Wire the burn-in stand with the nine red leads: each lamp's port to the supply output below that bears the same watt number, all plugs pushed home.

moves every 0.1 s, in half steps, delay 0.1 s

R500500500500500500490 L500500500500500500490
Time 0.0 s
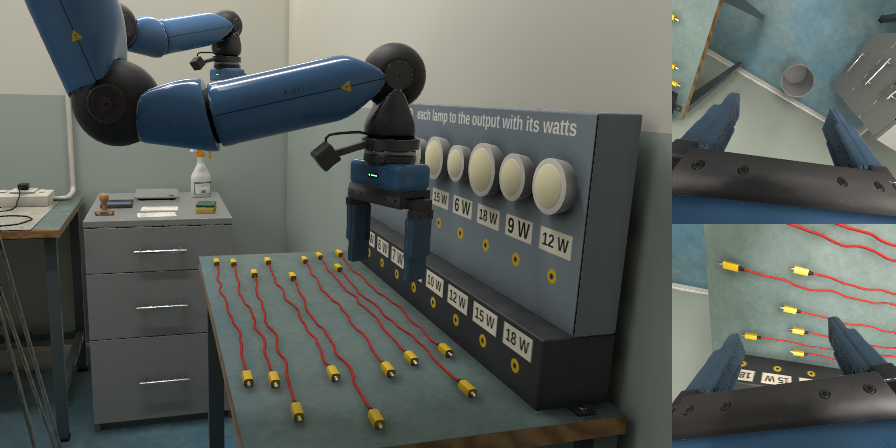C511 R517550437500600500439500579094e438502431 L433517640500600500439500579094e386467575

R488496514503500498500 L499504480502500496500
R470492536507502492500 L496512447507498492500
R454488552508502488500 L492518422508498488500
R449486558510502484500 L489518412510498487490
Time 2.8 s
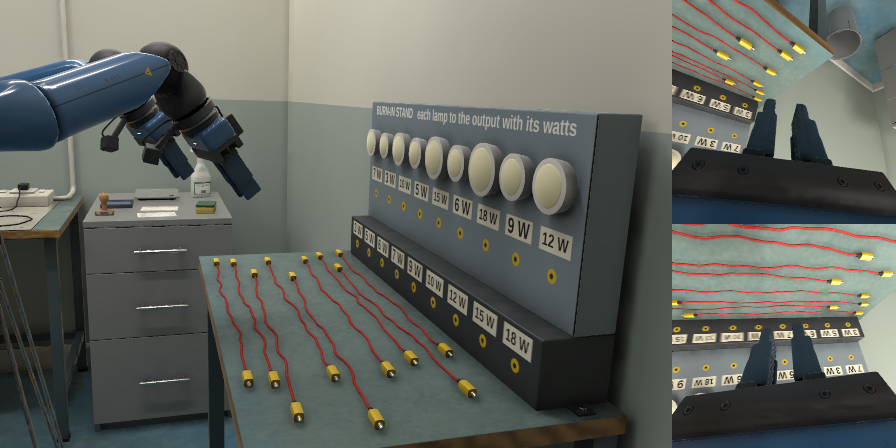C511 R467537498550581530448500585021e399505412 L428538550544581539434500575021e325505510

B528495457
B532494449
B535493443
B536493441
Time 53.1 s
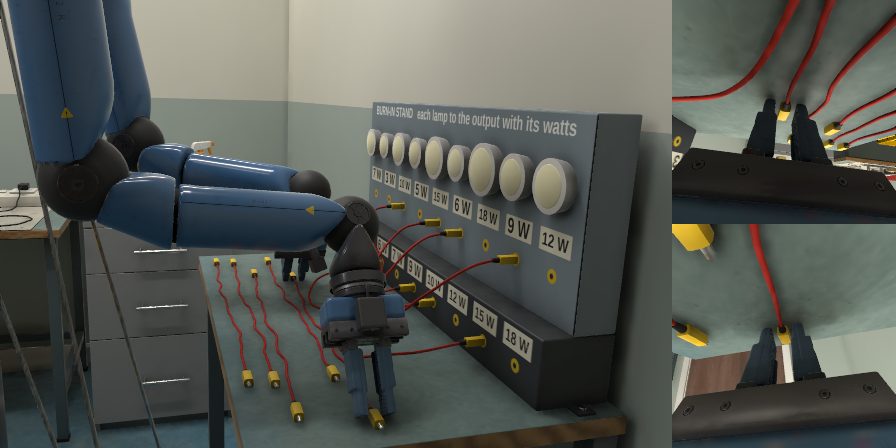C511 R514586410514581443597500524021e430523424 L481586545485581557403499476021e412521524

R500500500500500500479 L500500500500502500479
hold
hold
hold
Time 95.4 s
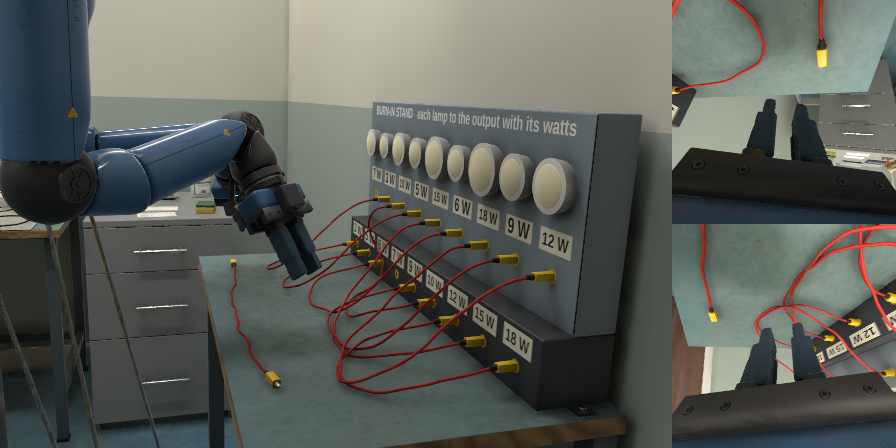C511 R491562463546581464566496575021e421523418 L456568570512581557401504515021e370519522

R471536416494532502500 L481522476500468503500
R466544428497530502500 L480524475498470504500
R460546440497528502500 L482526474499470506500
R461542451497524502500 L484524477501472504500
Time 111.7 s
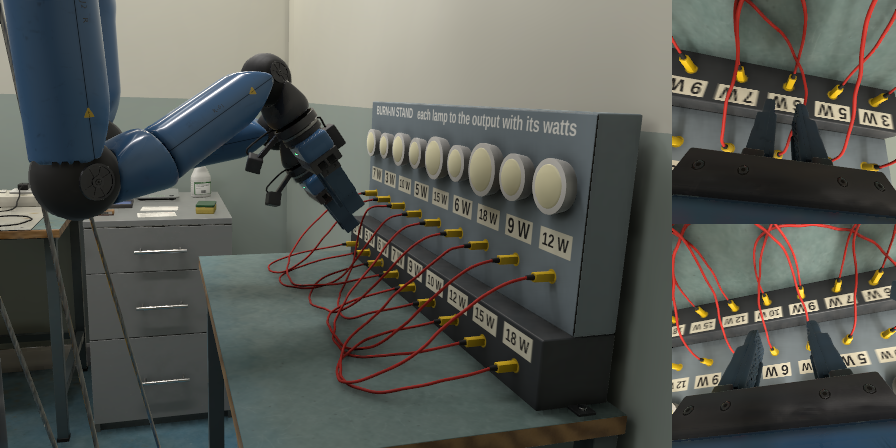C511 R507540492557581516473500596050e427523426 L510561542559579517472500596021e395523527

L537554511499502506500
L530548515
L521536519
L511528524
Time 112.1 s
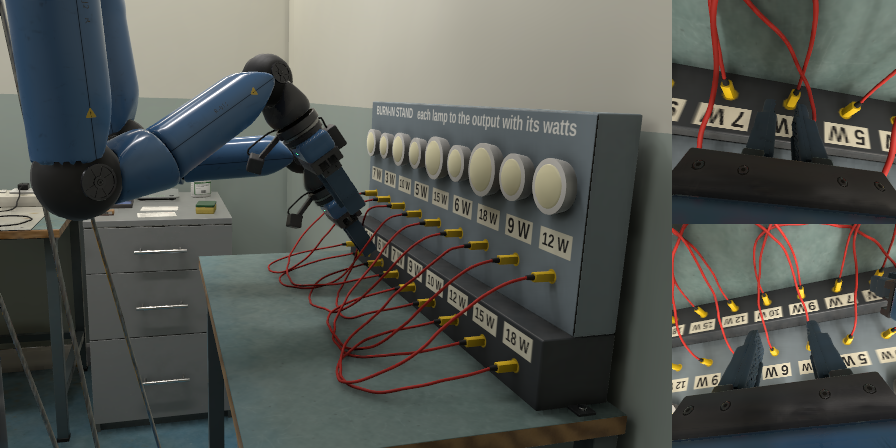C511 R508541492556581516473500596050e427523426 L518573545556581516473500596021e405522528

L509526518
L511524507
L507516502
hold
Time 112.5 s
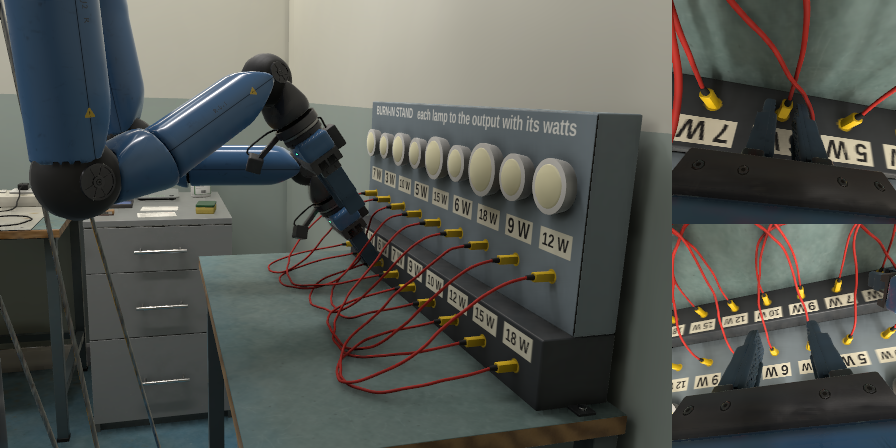C511 R507540492557581516473500596050e427523426 L521578548557581516473500596021e408522528

hold
L497500500498498501479
hold
L500500500500500500500
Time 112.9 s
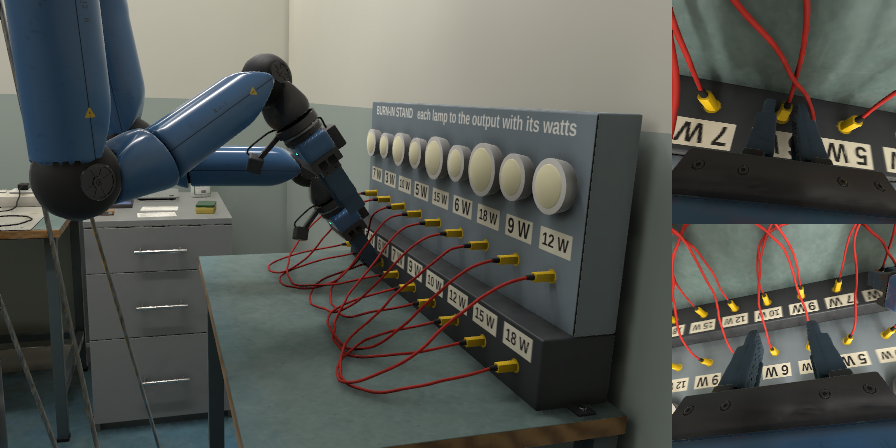C511 R507540492557581516473500596050e427523426 L520578548556581516472500596021e409522528

hold
hold
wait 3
L506498501
L510498503
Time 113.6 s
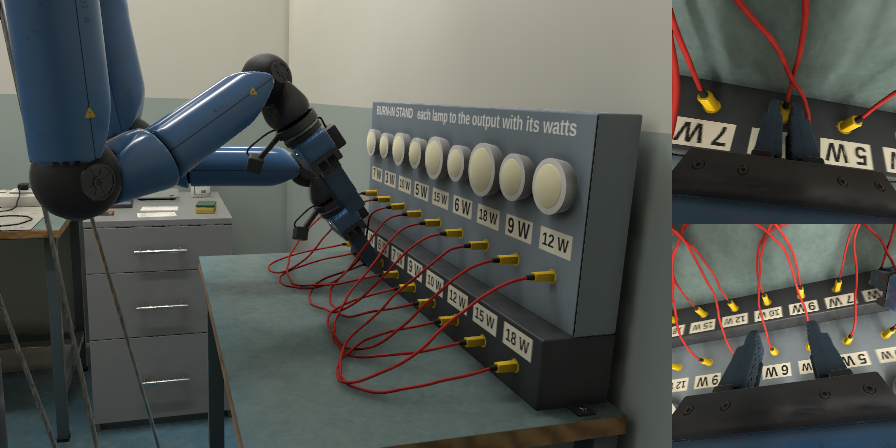C511 R507540492557581516473500596050e427523426 L520578548556581516473500596011e409522528

L517498505
L519498505
L521498507
L522498505
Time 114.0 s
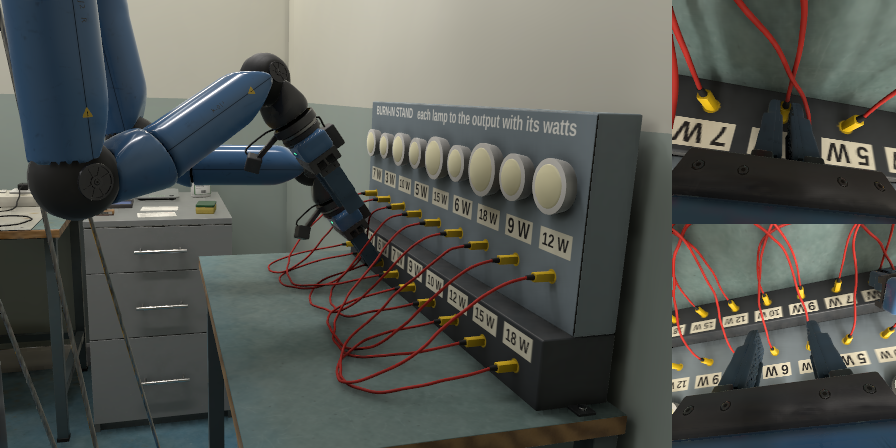C511 R507540492557581516473500596050e427523426 L521578548555582516473500596011e410521529

hold
hold
hold
L512500506500500497500
L504500502500500500510
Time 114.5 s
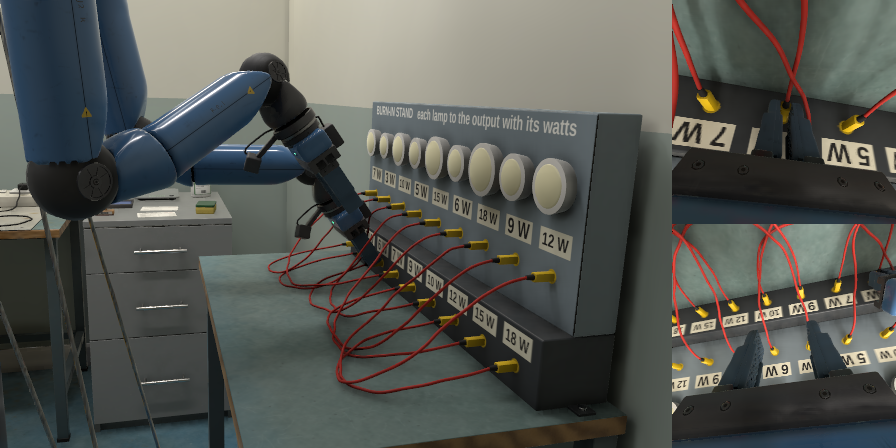C511 R507540492557581516473500596050e427523426 L521579548554583516473500596011e411521529

L504500502
L504500502
L504500502
L500502500500500500500
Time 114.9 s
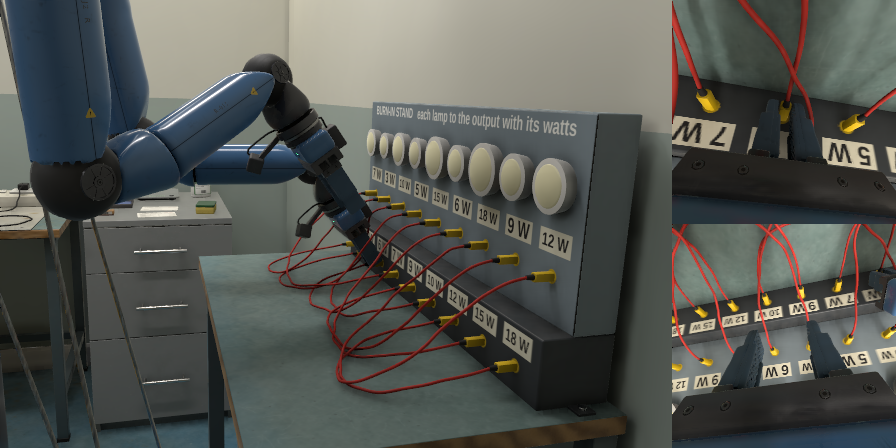C511 R508540492556581516473500596050e427523426 L522578548554583515473500596021e411521529

hold
L499496498
L492484496500500497500
L484472492501500494500
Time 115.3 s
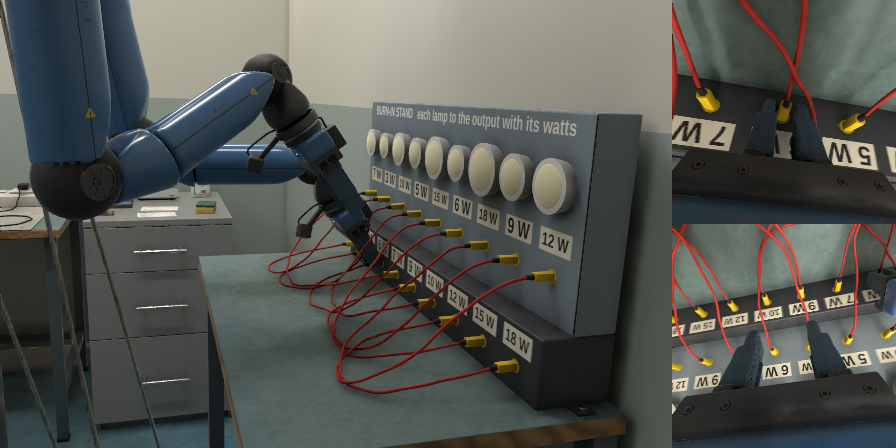C511 R508540492556581516473500596050e427523426 L521578548554583515473500596021e411521529

L480468485
L481466476500500497500
L479460476
L471452482500500500503
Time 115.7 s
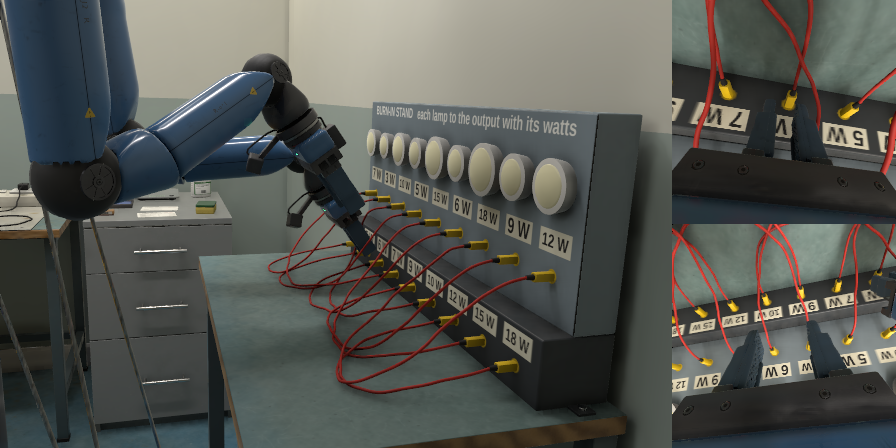C511 R507540492557581516473500596050e427523426 L517571544556581516473500596021e405522528

L463444489500500500500
L456440496500500500511
L449438507
L445438518500500500509
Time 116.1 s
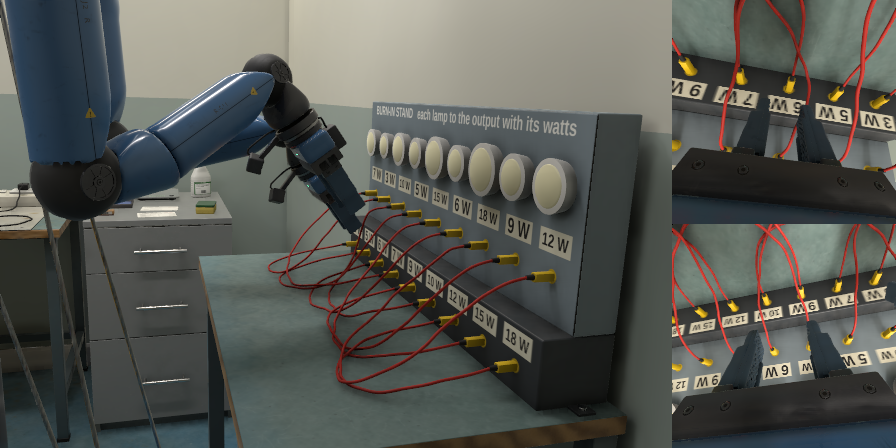C511 R508541492556581516473500596050e427523426 L508558543556581516473500596032e398523527

L445438521
L445438521500500500509
L445438521
L448442521
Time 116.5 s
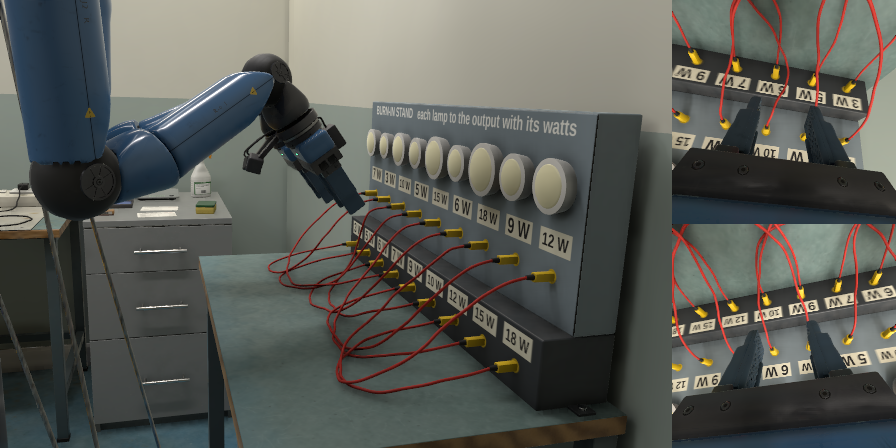C511 R508540492556581516473500596050e427523426 L496544547557581516473501596050e389522526

L469466512
L491490505
hold
hold
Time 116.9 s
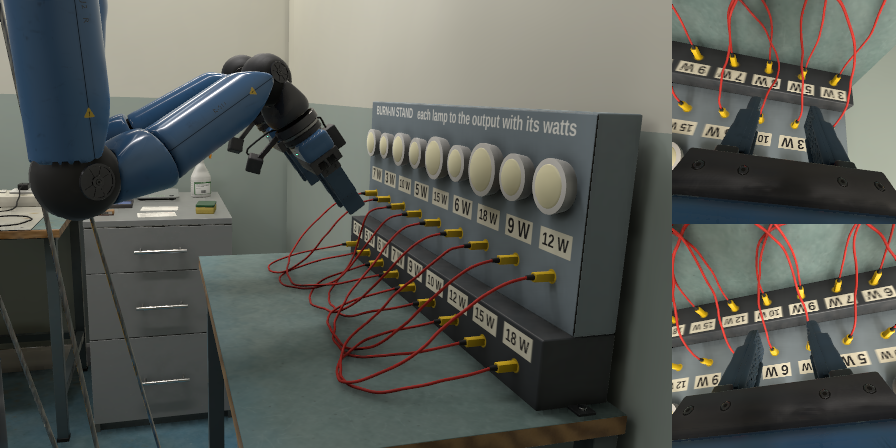C511 R507540492557581516473500596050e427523426 L490538549556581516473500596050e385522525

hold
hold
hold
hold
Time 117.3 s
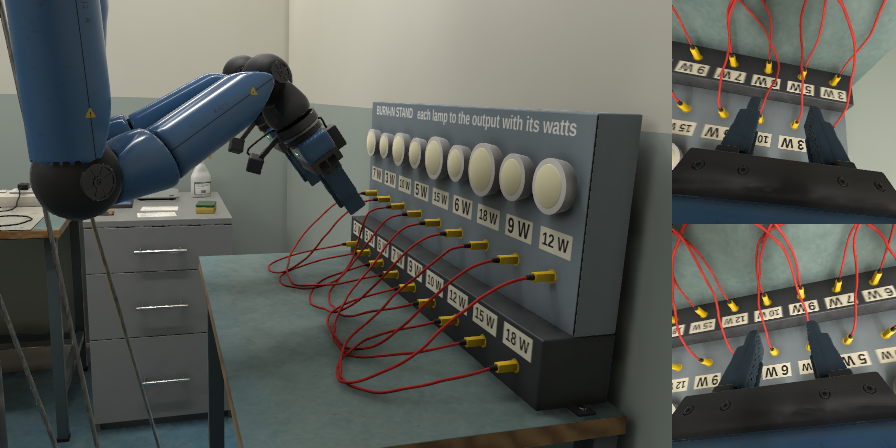C511 R508540492556581516473500596050e427523426 L490538549556581516473500596050e385522525

hold
hold
hold
hold
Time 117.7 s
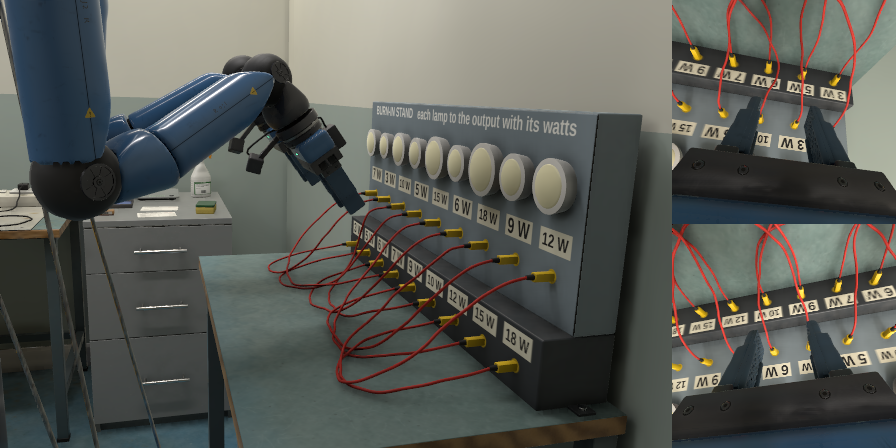C511 R508540492556581516473500596050e427523426 L490538549556581516473500596050e385522525

hold
hold
hold
hold
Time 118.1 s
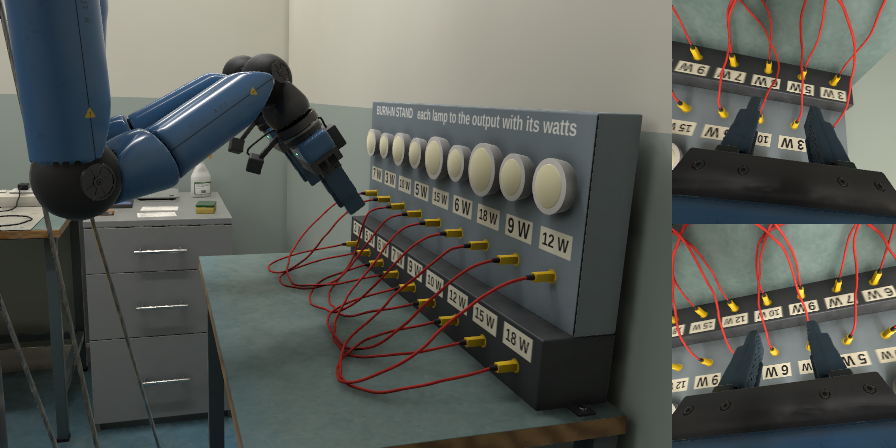C511 R508540492556581516473500596050e427523426 L490538549556581516473500596050e385522525

done
